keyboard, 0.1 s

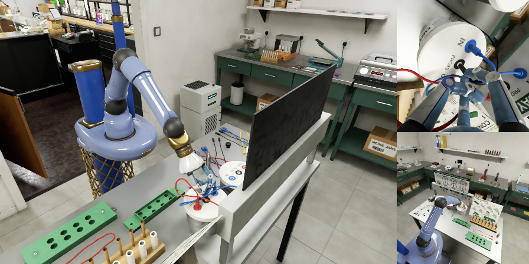R 30 643 656, 44 82 -37, 61 -57 -55, 18, tips 0 28 102, 7 9 144, -8 9 144. Base. Camera 794, 1 51 86, 100 -2 0

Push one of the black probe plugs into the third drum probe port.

> a1 f2 w1 x14 index 0 -1 -1
